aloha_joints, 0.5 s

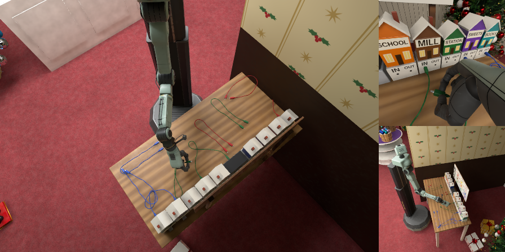R joints 1 9 81 24 -59 7, 631 112 67, -8 47 -88, 99 -6 -12, 0, tips 22 42 128, 28 68 131, 8 54 76, -13 52 67. Torso joints 788. Base. Camera 978 176 1485, -38 -3 -92, 1 100 -4
[0.015, 0.163, 1.420, 0.421, -1.025, 0.116, 0.00, 0.022, 0.042, 0.128, 0.028, 0.068, 0.131, 0.008, 0.054, 0.076, -0.013, 0.052, 0.067, 0.788, 0.000, 0.000, 0.000]

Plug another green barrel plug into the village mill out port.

[-0.129, 0.183, 1.404, -0.015, -0.960, 0.887, 0.00, 0.024, 0.058, 0.119, 0.027, 0.052, 0.121, 0.008, 0.053, 0.077, -0.013, 0.052, 0.067, 0.788, 0.000, 0.000, 0.000]
